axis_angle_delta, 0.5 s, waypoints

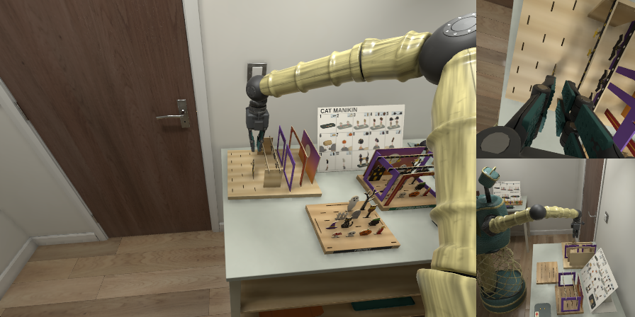R 828 -200 187, -1 -1 -100, -10 -100 1, 13. Base. Camera 136 -14 673, 78 -13 -61, -16 -99 0

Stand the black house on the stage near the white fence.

position: 0.7 0.6 -2.5; rotation: 0.33 -0.86 -0.39 0.6
base: 0.0 0.0 0.0
